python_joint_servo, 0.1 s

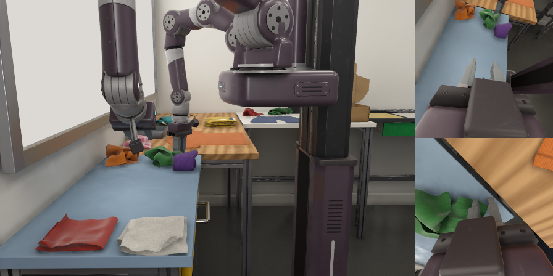R joints 37 56 27 105 -17 -10 14, 302 -355 813, 5 3 -100, -57 -82 -5, 22. L joints 27 55 6 120 -114 -56 0, 353 145 984, 3 -83 -55, -100 -4 0, 35. Torso joints 815. Base. Camera 183 993 1136, 0 -98 -19, -100 0 -1
right.servo_j([0.645, 0.981, 0.480, 1.831, -0.289, -0.180, 0.252])
right.gripper.move(0.022)
left.servo_j([0.463, 0.954, 0.099, 2.094, -1.990, -0.984, -0.008])
left.gripper.move(0.035)
torso.move(0.815)
base.move(0.000, 0.000, 0.000)

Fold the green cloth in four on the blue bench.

right.servo_j([0.644, 0.985, 0.482, 1.827, -0.286, -0.183, 0.250])
left.servo_j([0.463, 0.953, 0.099, 2.095, -1.990, -0.984, -0.007])
